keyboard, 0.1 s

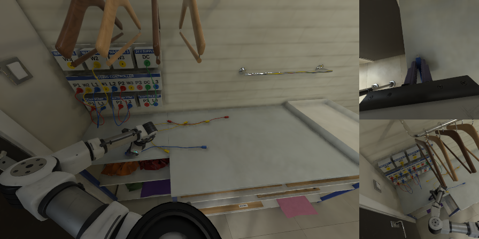R -289 592 382, -64 77 -6, -10 -1 99, 12. Base. Camera 608, 0 67 74, 100 0 0

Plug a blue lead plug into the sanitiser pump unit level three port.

> r3 x12
